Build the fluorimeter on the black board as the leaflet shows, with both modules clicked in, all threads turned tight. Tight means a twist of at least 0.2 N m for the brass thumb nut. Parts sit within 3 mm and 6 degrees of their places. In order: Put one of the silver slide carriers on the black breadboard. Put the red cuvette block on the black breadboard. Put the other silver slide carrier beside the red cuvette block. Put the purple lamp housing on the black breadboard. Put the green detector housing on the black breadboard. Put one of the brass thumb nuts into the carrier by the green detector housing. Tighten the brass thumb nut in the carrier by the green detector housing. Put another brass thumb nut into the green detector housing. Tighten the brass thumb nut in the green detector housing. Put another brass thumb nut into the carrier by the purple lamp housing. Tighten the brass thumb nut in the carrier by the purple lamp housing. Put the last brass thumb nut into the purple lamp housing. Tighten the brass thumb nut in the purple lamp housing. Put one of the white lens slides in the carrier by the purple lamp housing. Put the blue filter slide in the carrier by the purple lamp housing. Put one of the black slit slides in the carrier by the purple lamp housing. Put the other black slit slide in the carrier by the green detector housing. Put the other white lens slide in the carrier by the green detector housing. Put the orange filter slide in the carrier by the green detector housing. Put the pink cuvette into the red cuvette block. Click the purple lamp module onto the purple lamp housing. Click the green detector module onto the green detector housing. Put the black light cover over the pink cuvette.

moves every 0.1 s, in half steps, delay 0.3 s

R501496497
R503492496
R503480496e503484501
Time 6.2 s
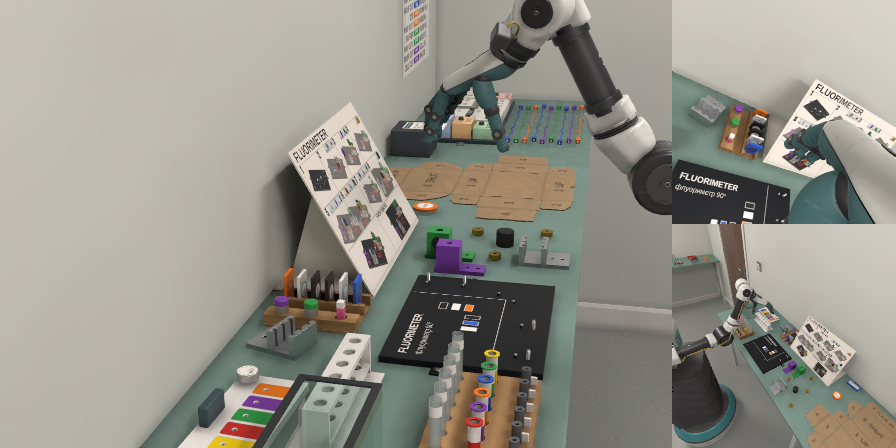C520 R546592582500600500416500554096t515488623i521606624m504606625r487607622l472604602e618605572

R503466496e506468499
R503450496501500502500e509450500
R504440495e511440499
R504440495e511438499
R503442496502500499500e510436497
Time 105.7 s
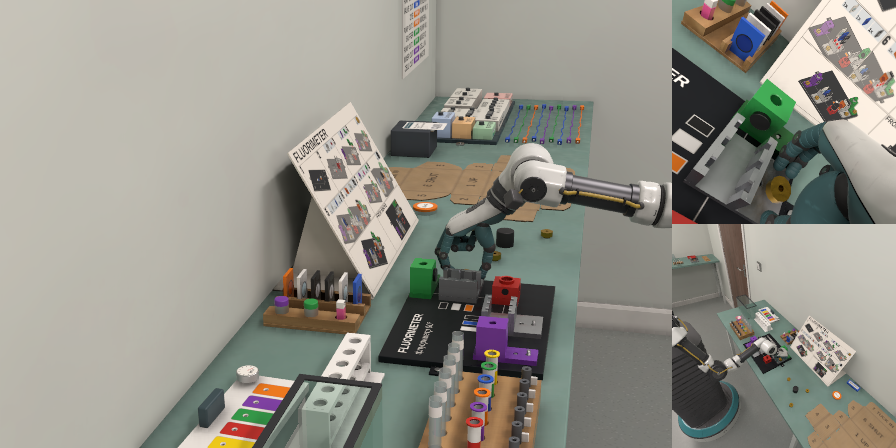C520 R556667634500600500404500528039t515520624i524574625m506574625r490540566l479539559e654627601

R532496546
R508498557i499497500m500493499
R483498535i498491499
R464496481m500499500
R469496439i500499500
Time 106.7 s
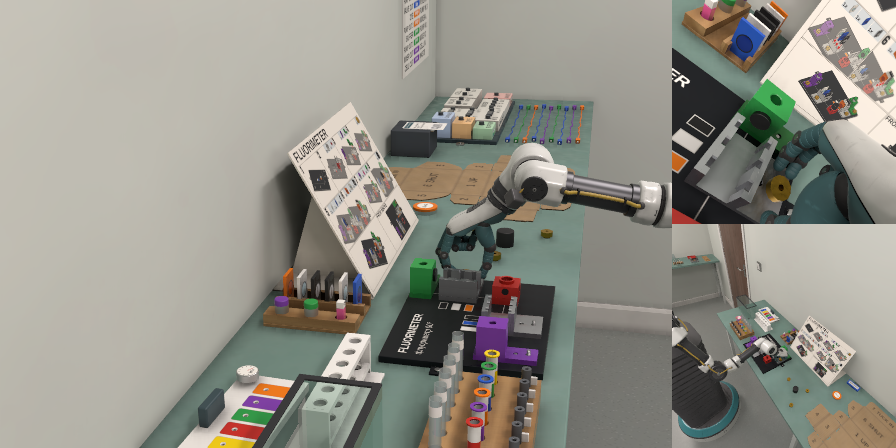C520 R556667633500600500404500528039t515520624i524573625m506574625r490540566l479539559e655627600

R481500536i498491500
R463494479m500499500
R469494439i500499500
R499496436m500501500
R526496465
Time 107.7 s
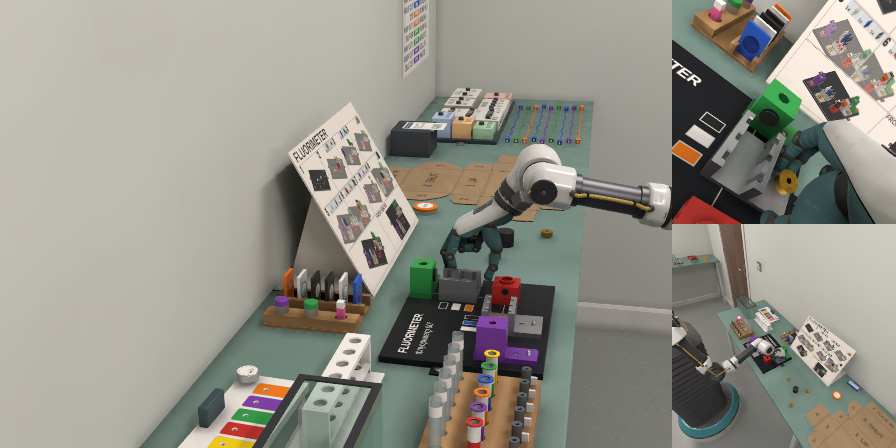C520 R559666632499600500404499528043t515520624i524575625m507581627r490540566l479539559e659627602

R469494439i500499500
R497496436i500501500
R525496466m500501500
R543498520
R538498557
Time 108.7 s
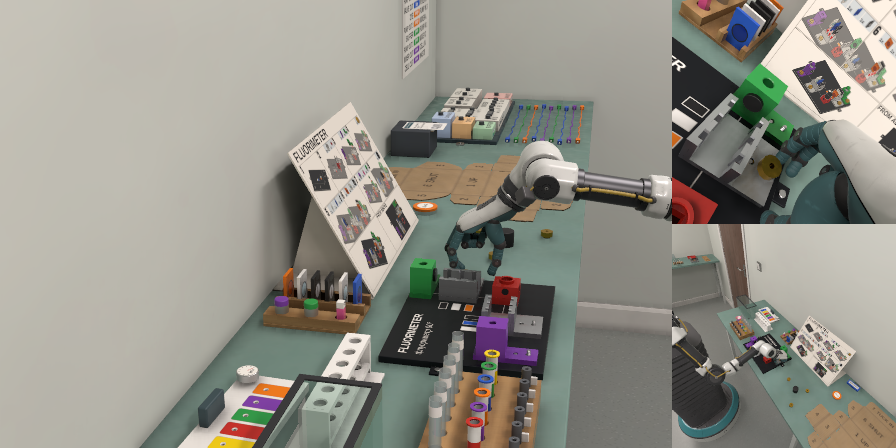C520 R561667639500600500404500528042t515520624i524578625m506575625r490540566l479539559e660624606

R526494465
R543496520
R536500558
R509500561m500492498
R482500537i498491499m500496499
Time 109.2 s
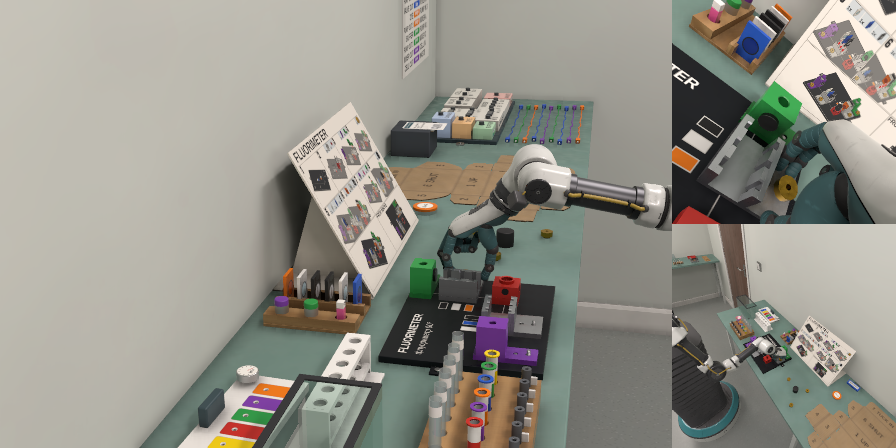C520 R557667631499600500404499528041t515520624i524574625m506577626r490540566l479539559e657628600

R464496481m500499500
R469496439i500499500m500501500
R499496436
R525494466i500501500m500501500
R543496520
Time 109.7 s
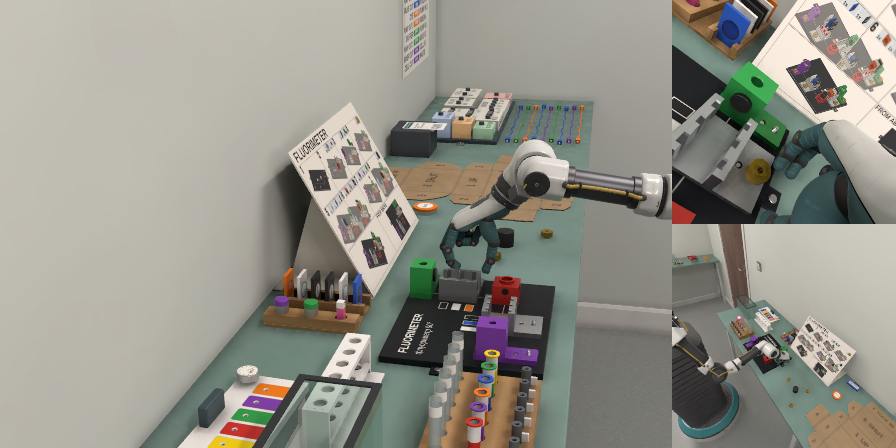C520 R557667640500600499404500528039t515520624i524573625m507573625r490540566l479539559e655625604

R536498558
R510500560m499492499
R483500539i498491500
R466496489m500499500
R470494455i500499500
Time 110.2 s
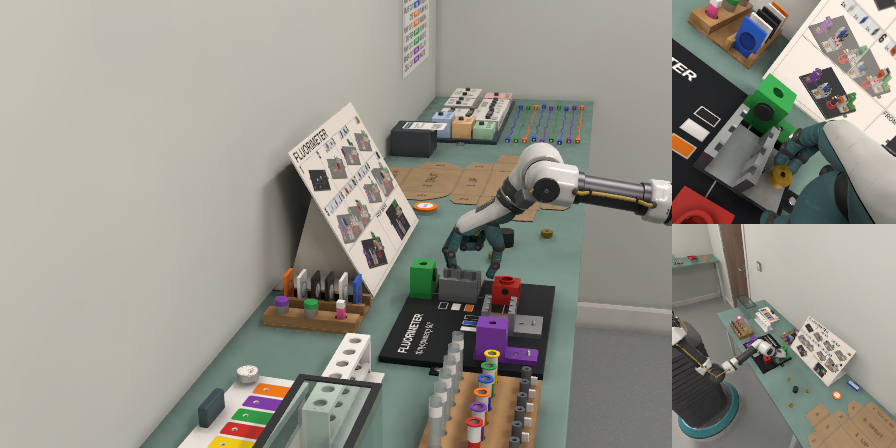C520 R560667635499600500404499527045t515520624i526582626m507577626r490540566l479539559e660626604

R484496454
R494496476m500501500
hold
hold
hold
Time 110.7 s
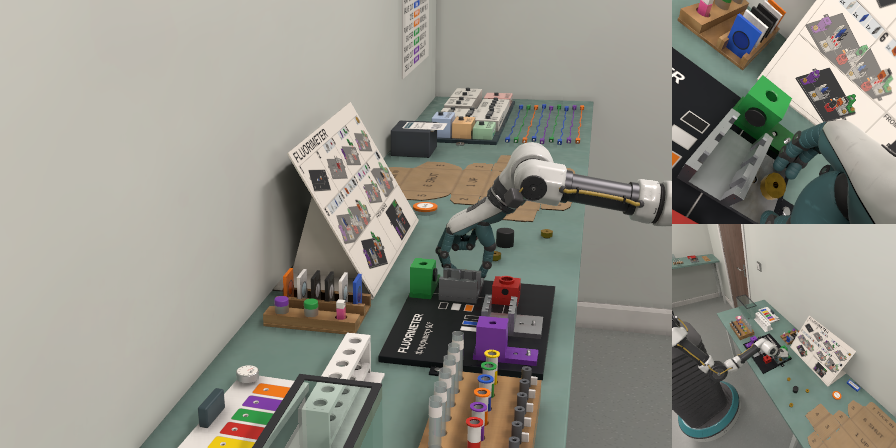C520 R556667635500600500404500528039t515520624i524573625m506573625r490540566l479539559e654626601

hold
R516496484
R531496478
R539496508
R533496548
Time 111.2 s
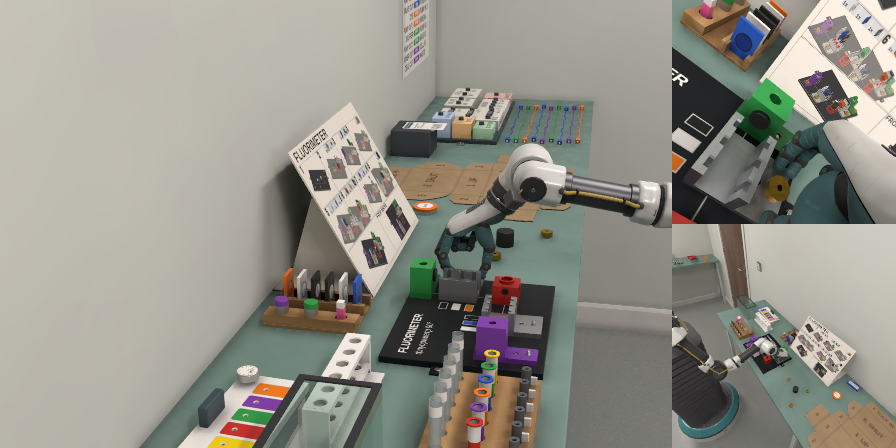C520 R556667635500600500404500528039t515520624i524574625m506574625r490540566l479539559e654627601

R508498557m500493499
R483500535i498491499
R464496481m500499500
R467496440i500499500
R497496436i500501500
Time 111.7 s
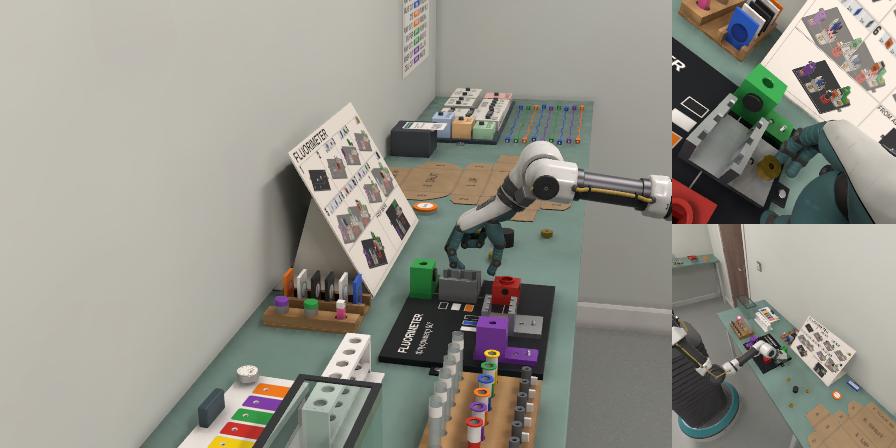C520 R561667639500600500404500528041t515520624i524577626m506575625r490540566l479539559e660624606

R526496465
R543496520
R538498557
R509500561
R482500537i497491500m500496499
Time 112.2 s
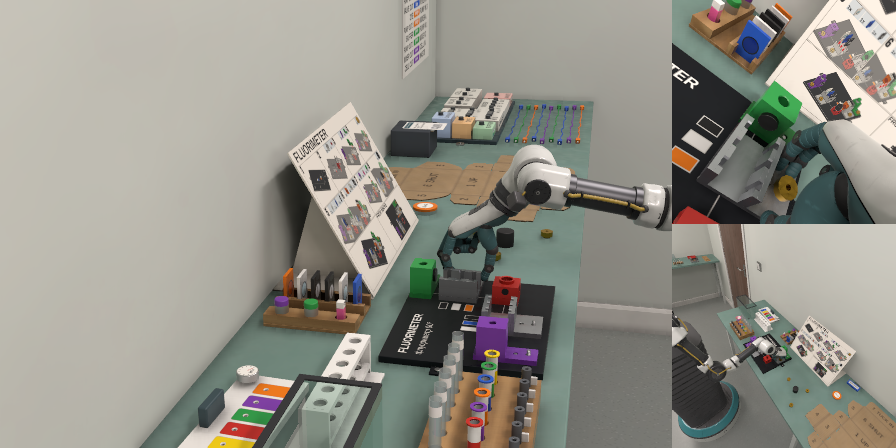C520 R557667632499600500404499528040t515520624i524574625m506576626r490540566l479539559e657628600

R463496482m500499500
R469494439i500499500
R498496435m500501500
R526496465
R543498520
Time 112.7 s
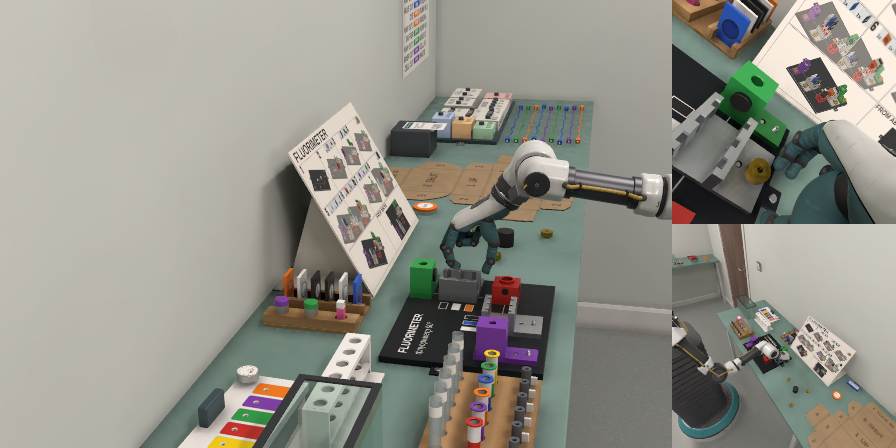C520 R558667640500600499404500528039t515520624i523573625m506573625r490540566l479539559e655625604

R536498558
R509500561m500492499
R482500537i497491499
R464496481m500499500
R469494439i500499500
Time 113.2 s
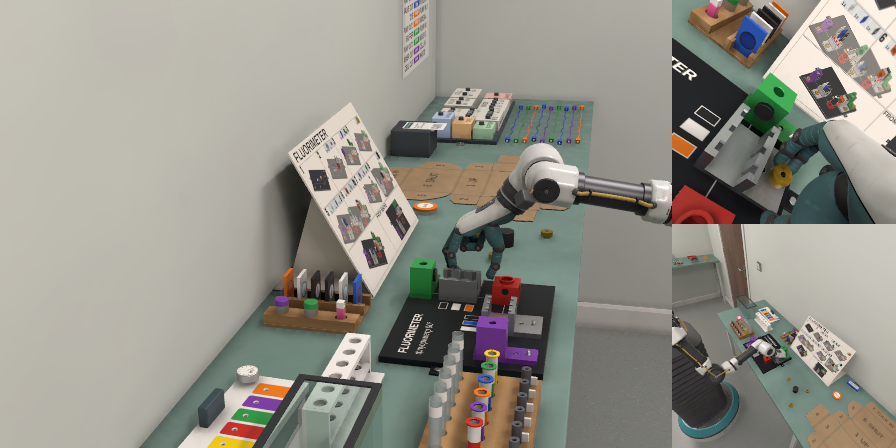C520 R560667635499600500404499527045t515520624i526582626m506577626r490540566l479539559e660626604

R498494437m500501500
R526494468i501501500
R543498520
R538500557
R510500560i499499500m499493499
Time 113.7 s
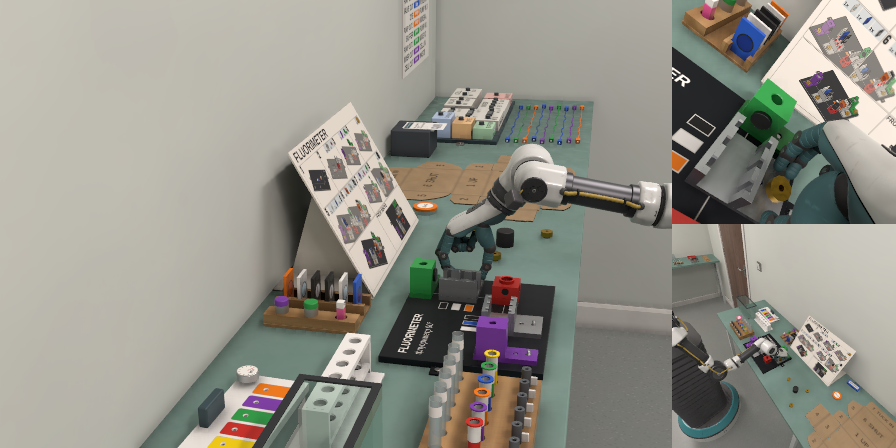C520 R556667633500600500404500528039t515520624i524573625m506574625r490540566l479539559e655627600

R482500537i497491500m500496499
R463494479m500499500
R469494439i500499500
R497496436
R525496466
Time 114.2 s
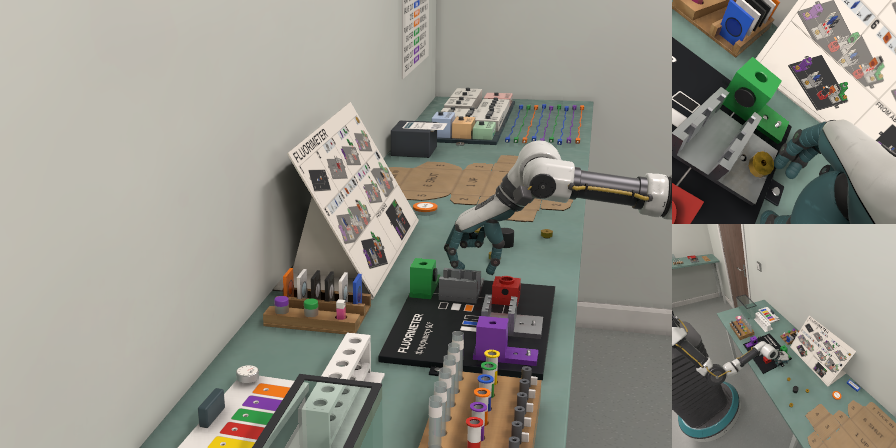C520 R560667641500600500404500528040t515520624i524575625m506574625r490540566l479539559e658624606

R543498520
R538498557
R510500560
R482500537i498491499m500496499
R463496482m500499500
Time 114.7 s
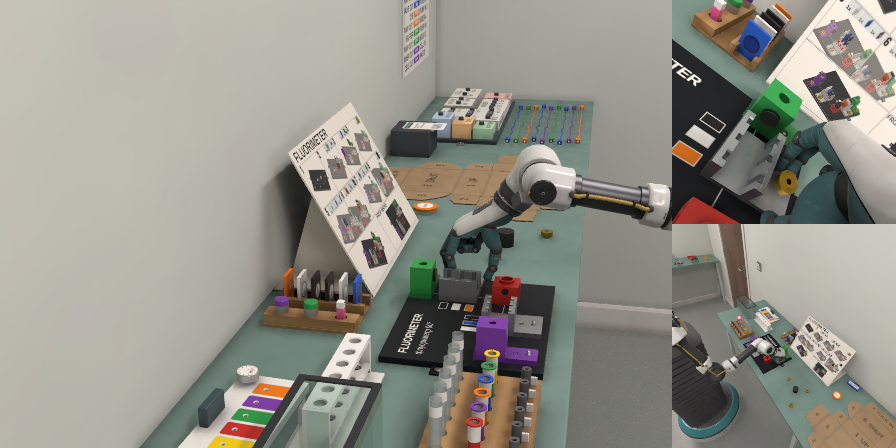C520 R559667632499600500404499528043t515520624i524575625m507580626r490540566l479539559e659627602

R469494439i500499500
R499496436i500501500m500501500
R526496465
R543498520
R536498558
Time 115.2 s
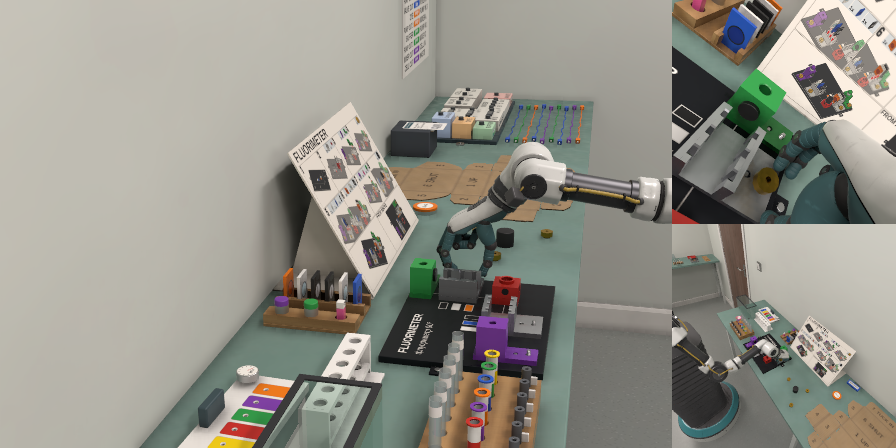C520 R556667636500600499404500528039t515520624i524573625m506573625r490540566l479539559e654626602

R509500561m500492499
R482500537i498491500
R465494487i499495500m500499500
R470494455i500499500
R484494454
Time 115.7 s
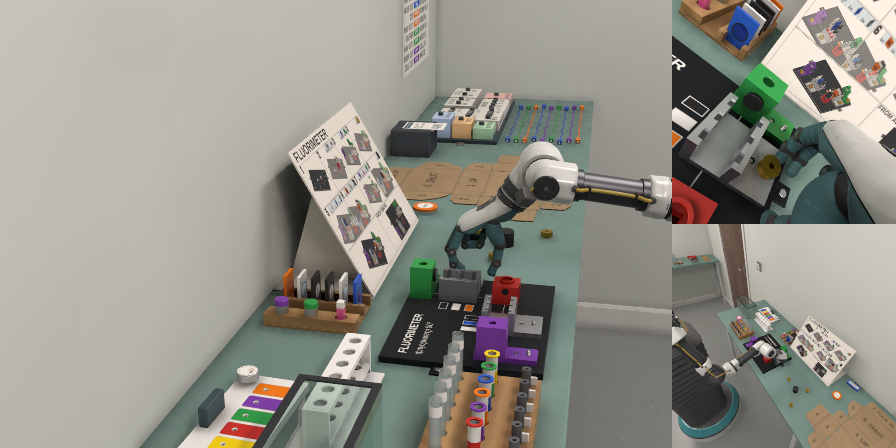C520 R561667639500600500404500528042t515520624i524578625m506575625r490540566l479539559e660624606

hold
hold
R503498501
hold
hold
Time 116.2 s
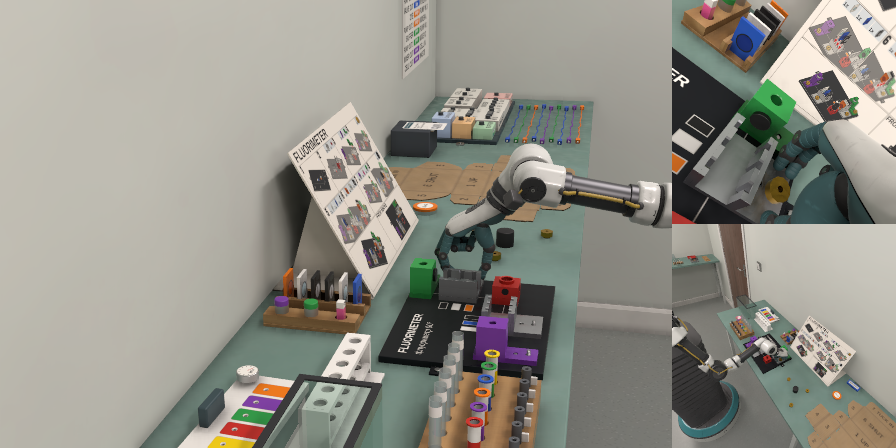C520 R555667634500600500404500528039t515520624i524574625m506574625r490540566l479539559e654627600

R516496484
R532496480
R540496510
R533498548
R508500557
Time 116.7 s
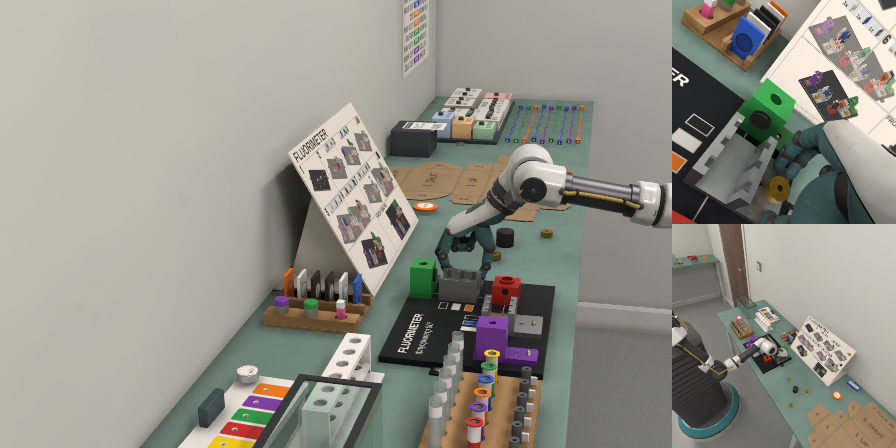C520 R556667634500600500404500528039t515520624i524574625m506574625r490540566l479539559e655627601

R483500535i497491499m500497499
R464496481
R469496439i500499500m500501500
R499496439m500501500
R528494468
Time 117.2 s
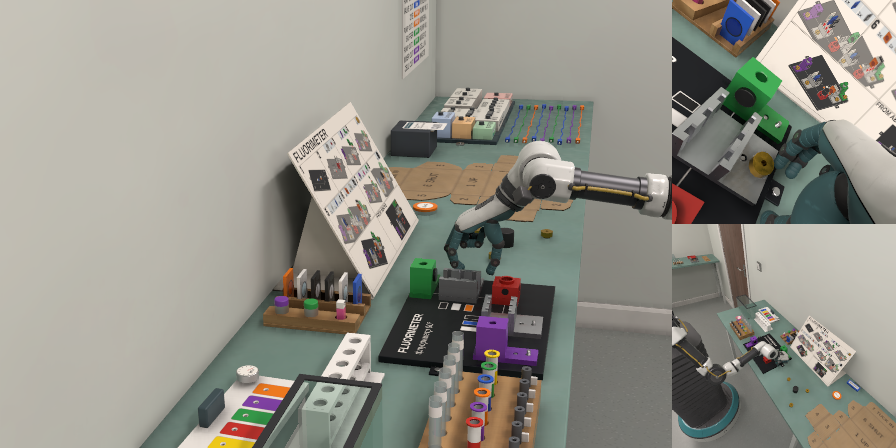C520 R560667641500600500404500528039t515520624i524574625m506574625r490540566l479539559e658624606

R543496520i500501500
R535498551m500497500
R506500556m499492499
R480500534i497491499
R464496484i499494500m500499500
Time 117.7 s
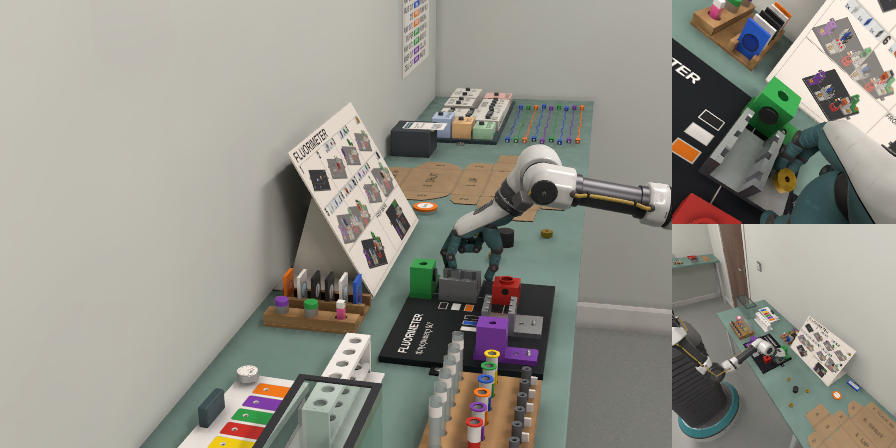C520 R559667633499600500404499528044t515520624i525576625m507581626r490540566l479539559e659627602

R471496447i500499500
R501496444m500501500
R528494468
R543496515
R533498548
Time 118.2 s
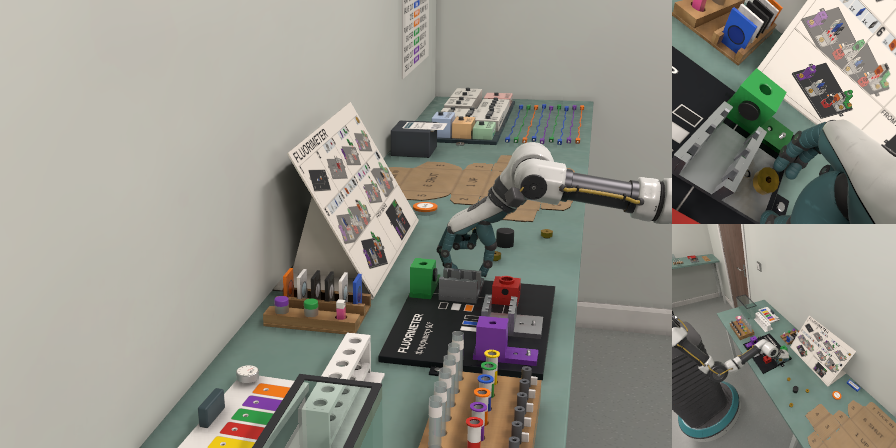C520 R556668636500600499404500528039t515520624i523573625m506574625r490540566l479539559e654626602

R507500553m500493499
R480500534i498490499
R466496489i499493500
R471494456i500499500
R486494458m500501500
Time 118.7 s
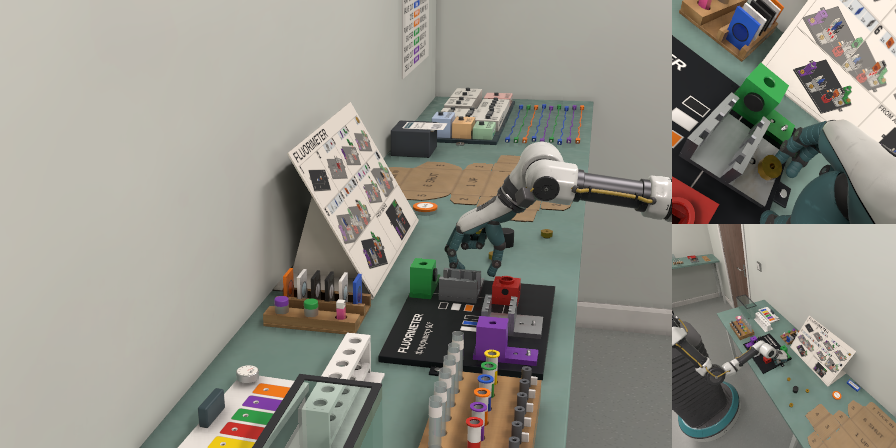C520 R561667639500600500404500528042t515520624i524578625m506575625r490540566l479539559e660625606

R495494478i500502500
hold
hold
R502498499
hold
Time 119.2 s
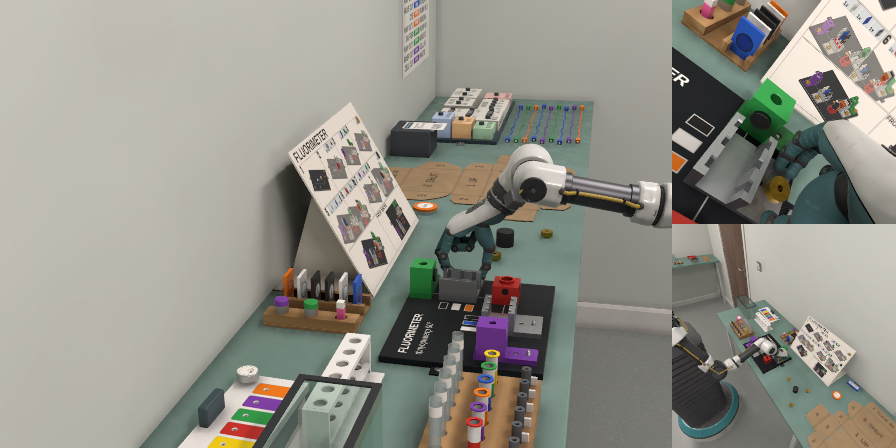C520 R555667634500600500404500528039t515520624i524573625m506574625r490540566l479539559e654627601

hold
hold
R501498497
hold
hold
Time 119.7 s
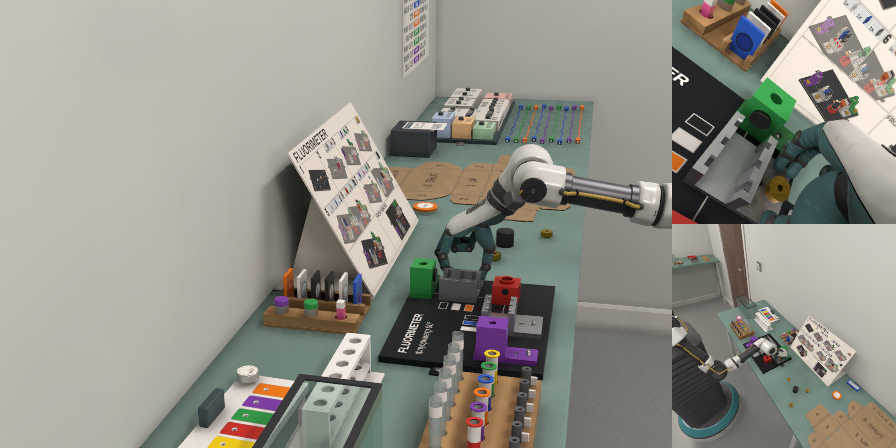C520 R556667634500600500404500528040t515520624i524574625m506574625r490540566l479539559e654627600

hold
R499496498500486500500t500505500i500496500m500495500
R499498498500470500500
R499498503500460500500i500496500m500495500
R501500502500462500500t500504500i500496500m500495500
R500498500500474500500t500504500i500496500m500495500
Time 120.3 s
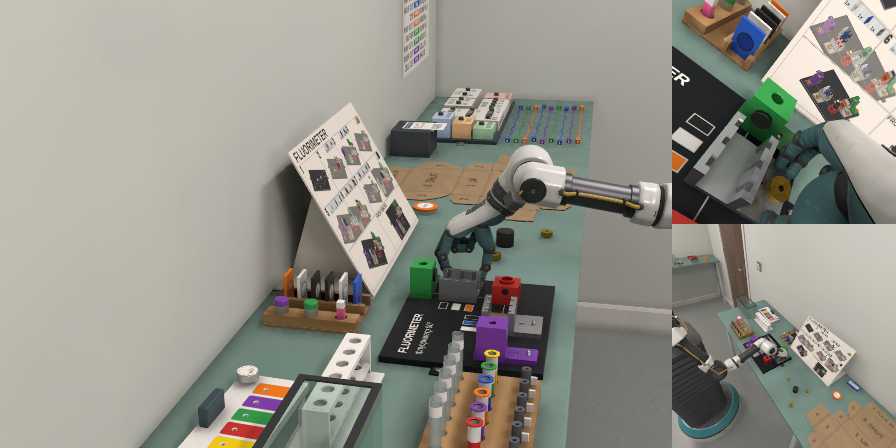C520 R555668634500600500403500526038t515521624i524573625m506573625r490540566l479539559e654627601

Ri500496500m500495500
R500498496t500504500i500496500m500495500
Rt500504500i500496500m500495500
Rt500505500i500496500m500499500
Rt499500500i500495500
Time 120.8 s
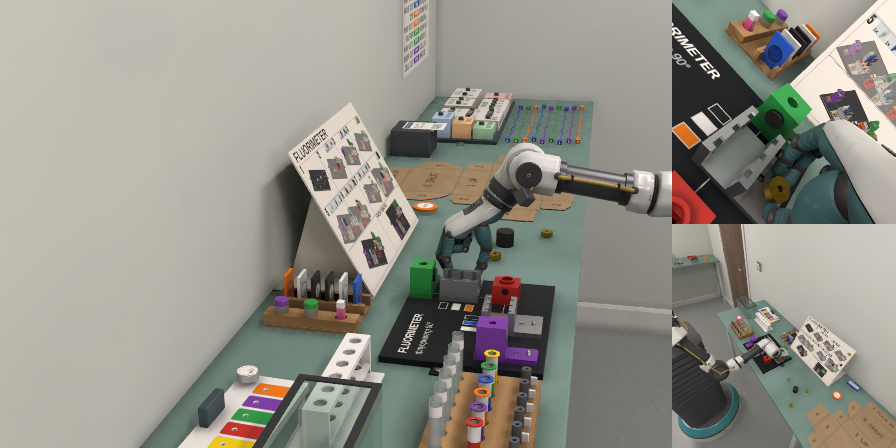C520 R555668635500600500400500502024t515527624i524566625m506565625r490540566l479539559e653623605

Rt500507498i500498499m500496498
R501500497500504500500t501517494i499493497m500490496r500500498l500501498
R501498497500520500500t503527490i498489496m500486494r500500497l501500497
R501498497501538502500t503528490i498487496m499486494r500500497l501500497
R501498497501550502500t503527490r500500497l501500497
R501498497500550500500r500500497
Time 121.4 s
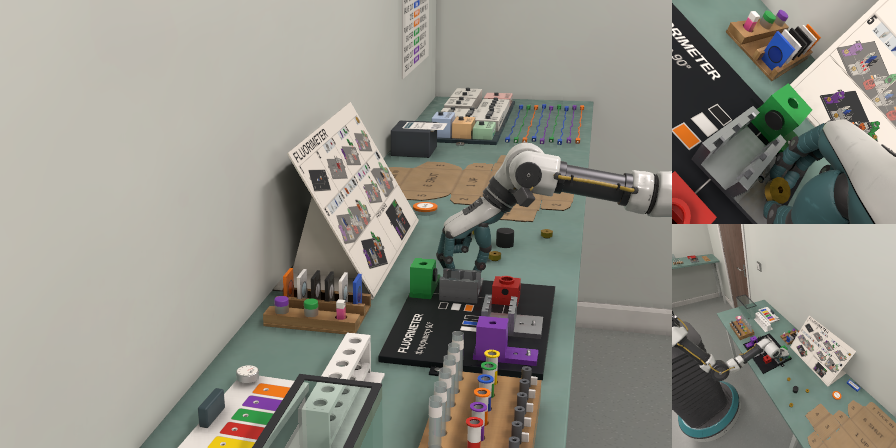C520 R555668635500600500400500502018t515529624i524563625m506562625r490540565l479539559e653623605

R499498498500534500500r500500497l500500498
Rt507527490r500500497l500500498
hold
R502498499500502500500r500501498l500501498
hold
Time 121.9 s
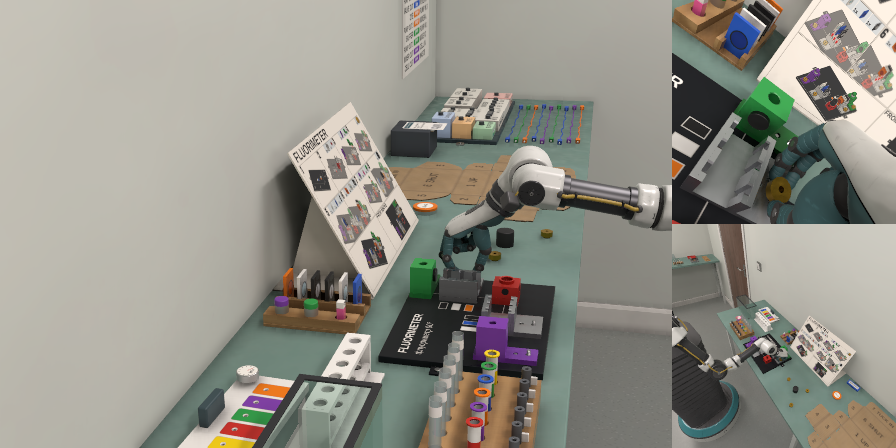C520 R555668634500600499406500534015t512531624i524561625m505561625r490540560l479539555e653627599

hold
Rt508527489i497488495r500501499l500501499
R499498498502510499500
R499498498502528499500
R499498498500546500500r499501499l500501499
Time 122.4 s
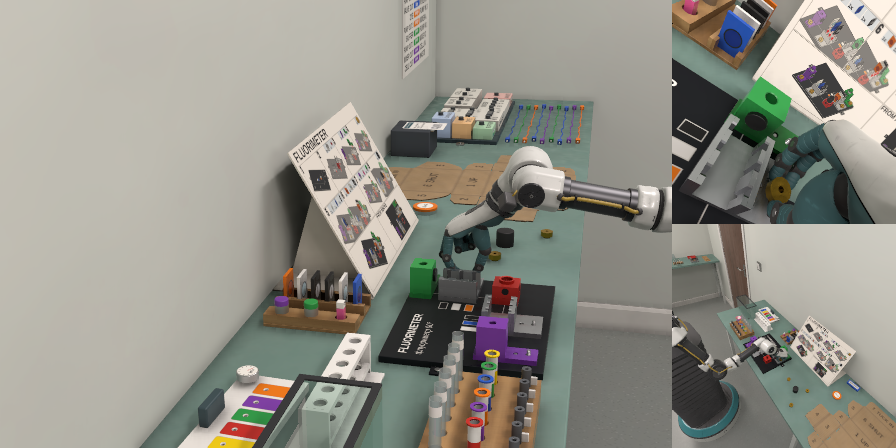C520 R555668634500600499407500536015t513531624i525561625m505561625r490541558l479540552e653627599

R499498498500554500500
R500498500500546500500
Rt510527490r500501499
R502496499
hold
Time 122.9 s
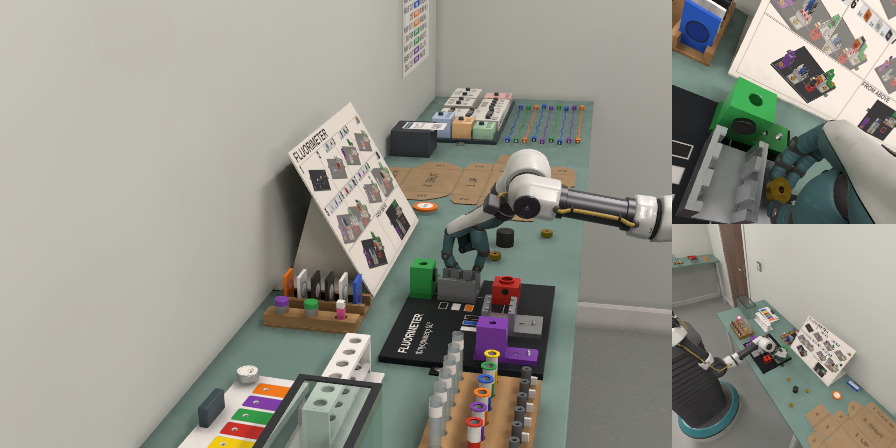C520 R555668634500600499420500560015t512531624i524561625m505561625r490542556l478542551e650629594

hold
R501498502t508521493i498491497m500489496
R502498504t503507498i499497499m500496499
Rt500499500i500501500m500501500
R502498504501496502500t500497500i500503500m500504500
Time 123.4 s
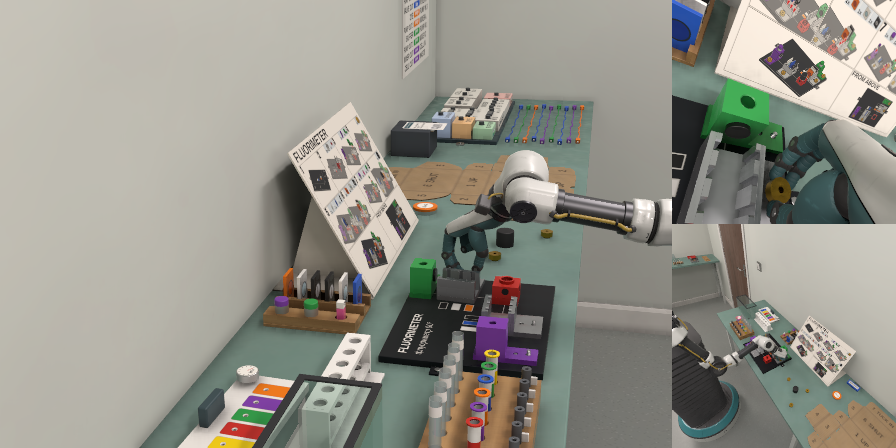C520 R555668634500600499424500565015t513531624i524561625m505561625r490543556l478542550e649630592

R503498501500460500500t500496500i500505500m500506500
R503498501500418500500t501496500i500507500m500506500r500498504l500498504
R502498499500394500500i499504500m501504500r500499503l500499503
R502498499501392502500t501497500m501503500r500498506l501498505
R501496497501420502500r500499504
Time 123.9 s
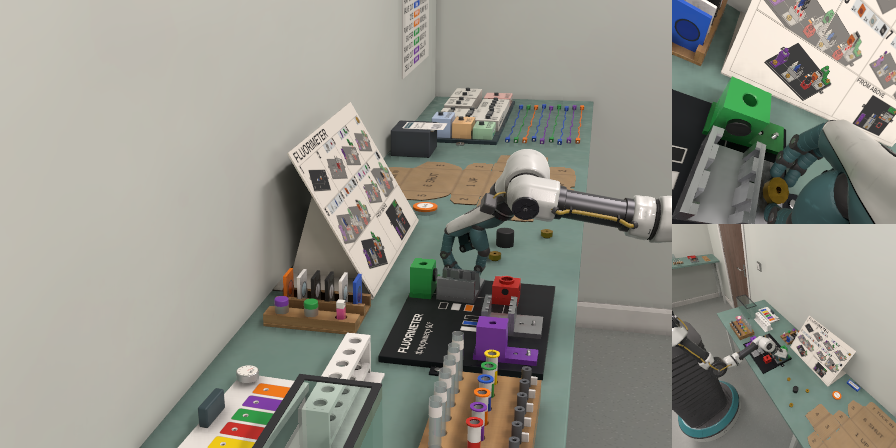C520 R555668635500600500416500554024t514526624i524565625m505565625r490543556l478542551e650629594

R500496496499456503500l500500502
Rt500503500m500499500r500500504l500500504
Rt501513497i500496499m500494498r500500502l501500502
Rt502523494i499491498m500490496r500501498l501500499
Ri499491498m500491497r500500497
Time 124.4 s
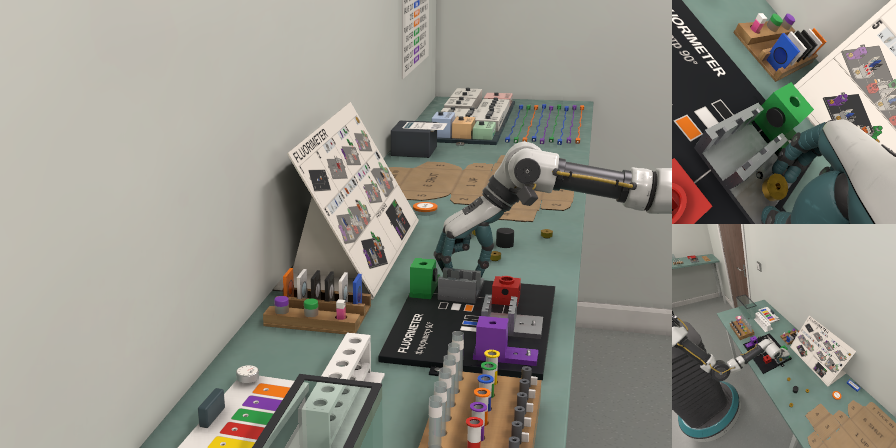C520 R555668636500600500400500495030t515523624i523568625m506569625r490540562l478540556e652622606

Rt502522492i499490497m500492497r500500497l501500498
R497496495i499489497r500500497l501501498
Rt503522492i498487497m499491497l500501498
R498496492t504522492r500500497l500500498
Rt505523491r500501497l500500498
Rt505524491l500501498
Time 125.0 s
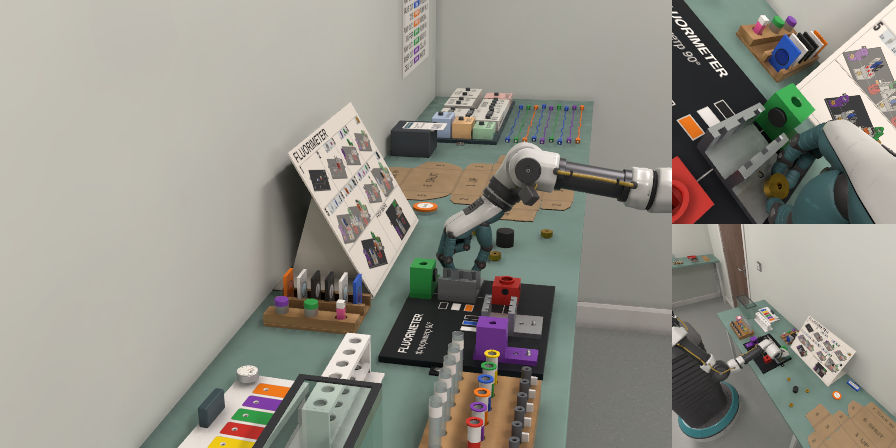C520 R556668635500600499400500495016t514533623i524565624m507562623r490541561l479540555e653622606

hold
R499498494500506500500r499501499l500501499
R499498494500524500500
R499498494500542500500
R499498494500552500500
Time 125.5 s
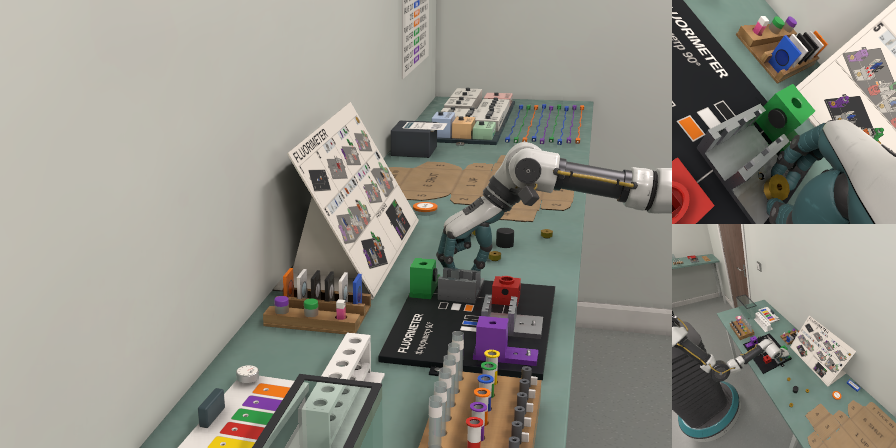C520 R555668635499600500400499495016t514532623i523564625m505561623r490542557l478541552e653622606

R497496495500548500500
R497496495500532500500
hold
Rt507524490m500492497r500501499l500500499
hold
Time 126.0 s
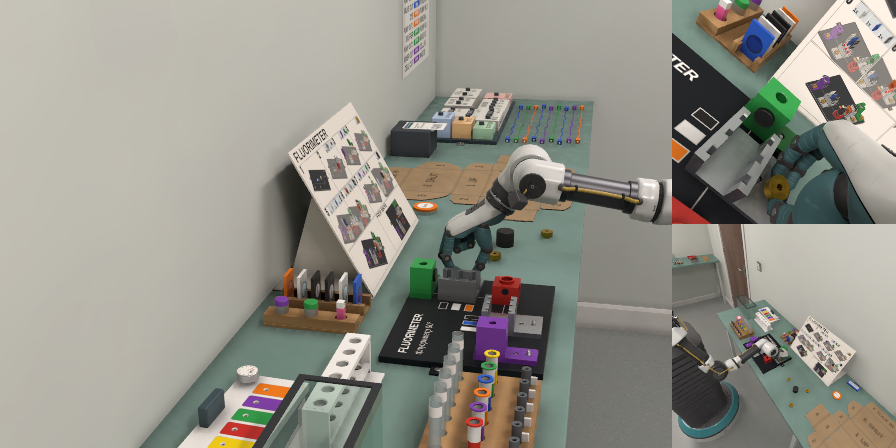C520 R555668635500600500403500523016t514532623i523564625m505561623r490542557l478542552e654626601

hold
R497498495500514500500
R497498495500534500500
R497498495500548500500
R495496496500554500500
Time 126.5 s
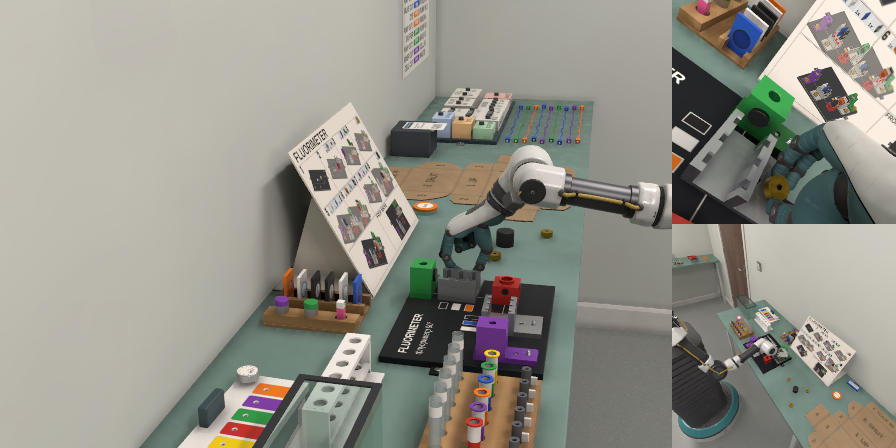C520 R556668635500600500404500529016t515532623i523565625m505560623r490543556l478542551e653627600

R495496496500542500500
hold
hold
hold
R497498499t503516495i499492498m500496499
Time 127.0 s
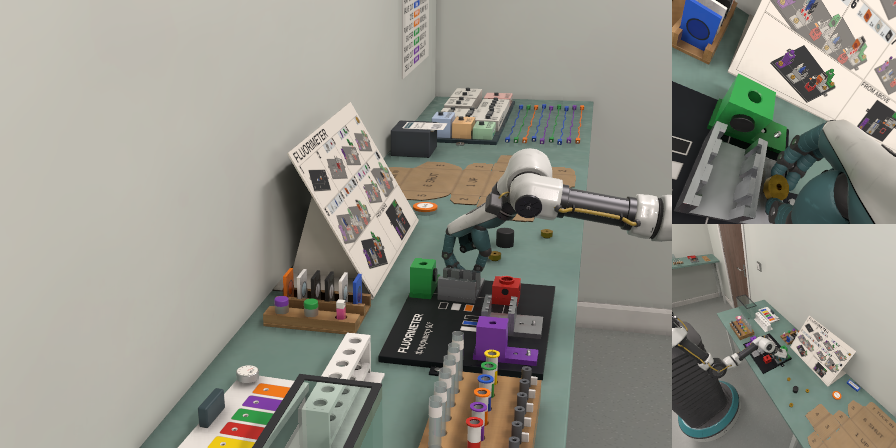C520 R556668635500600500418500558016t515532623i523564625m505560623r490543556l478542551e651630594

R496498502t501504499i500498500m500499500
Rt500499500i500502500m500502500
R498498501500496500500t500497500i500504500m500504500
R497498499500468500500
R500498500500438500500
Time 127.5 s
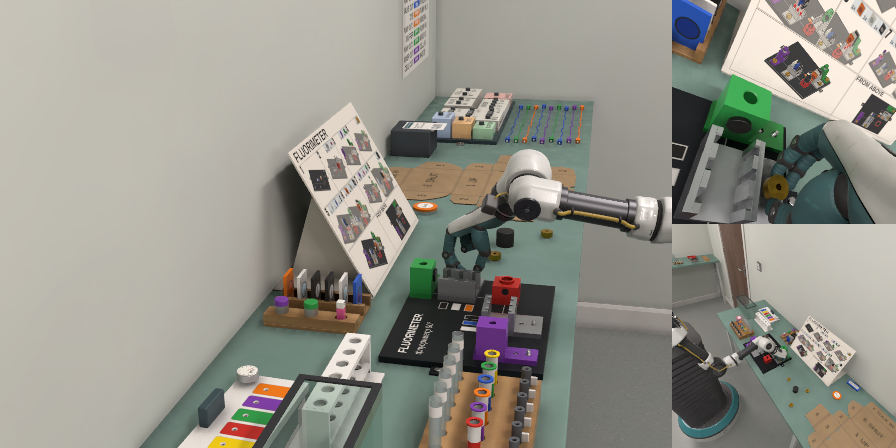C520 R556668635500600500420500560017t515531623i523565625m505560624r490543556l478542551e650630593

R502498499500416500500
R502498499500416500500i500501500
R501496497500442500500
hold
hold
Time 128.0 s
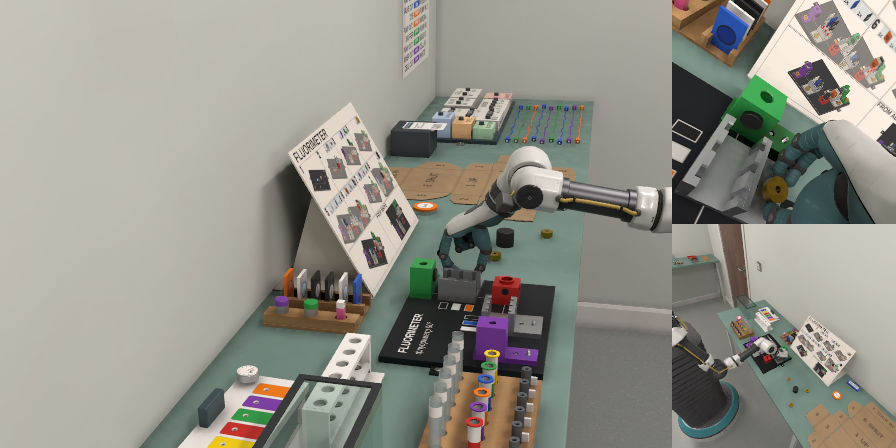C520 R555668635500600500405500532024t515527624i523568625m506564624r490543556l478542551e653627600

hold
hold
Rt500502501i501497501m501498502r500497510l501497509
R501498497
R502498495t500503501i500495500m501497501
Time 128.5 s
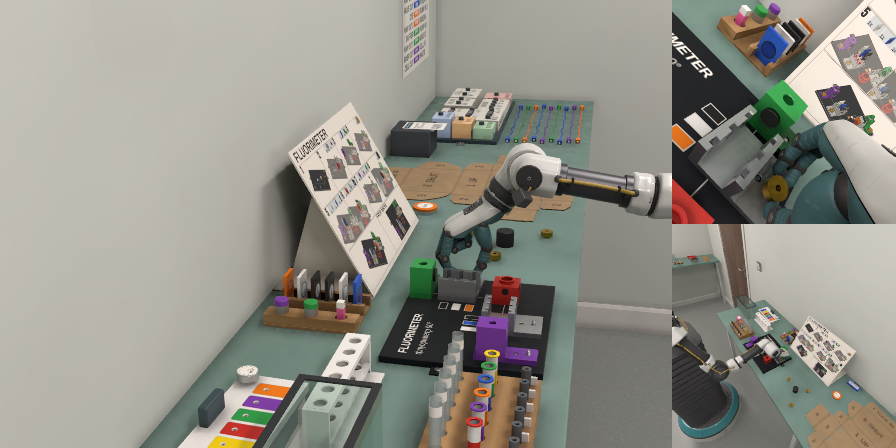C520 R555668635500600500400500507024t515527623i523569625m506564624r490543556l478542551e653624604

R501498493t500499500i500493500m500494500
Ri500493500m500494500
Rt501507499i500497499m500497499
Rt502519495i499494497m499494496r500501498l500501498
R504500495500502500500t503529490i498490496m499490494r500500497l501500497
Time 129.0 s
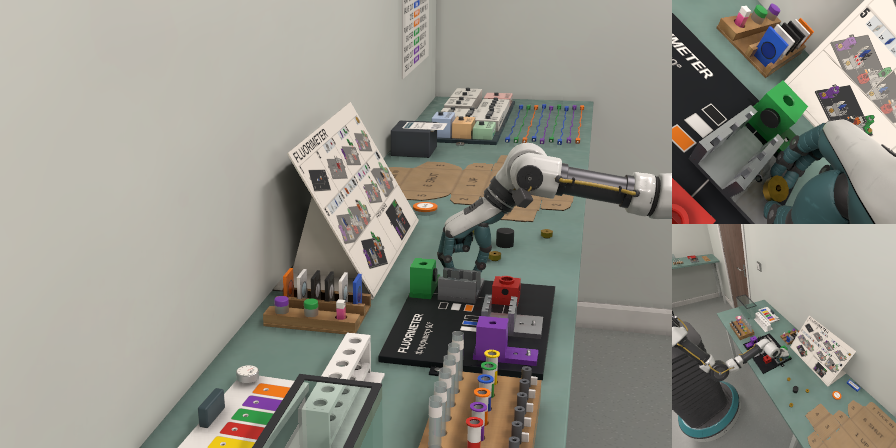C520 R555668635500600500400500507020t515529625i524565626m507562626r490540566l479539560e653624604

R503498496498518501500t504530488i498488495m499488493l501501497
R500498496498538501500i497486495m500487494r500500497l501501497
R500498496500550500500t505527489r500500497
R500498496502552499500t507527489l500500498
R500496496502536499500r500501497l500500498
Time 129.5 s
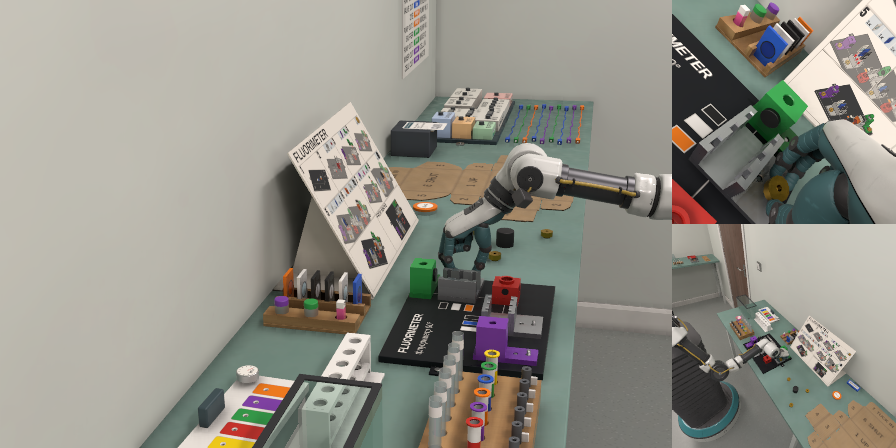C520 R555668635500600500401500510015t513531624i524563625m506560625r490540563l479539557e653624604

Rt511527489m498485493l500500498
hold
Rt513528490r500501498l500501498
hold
R501496497500512500500t513528489i497486495m501488494r500501498
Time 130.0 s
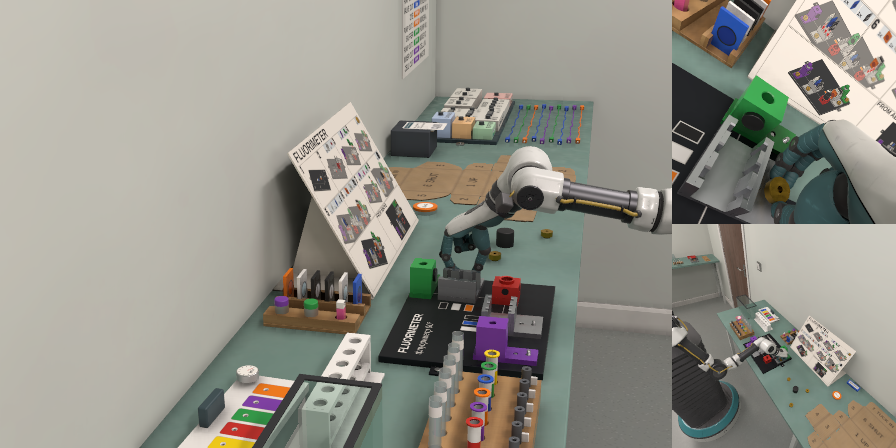C520 R555668635500600500408500540014t508532623i524562625m507561625r490541559l479540553e652628598

R498498496500530500500
R498498496500546500500
R498498492501554502500
R498498492501546502500t513527489i498485495m499491496r500501499l500501499
R496496493500528500500
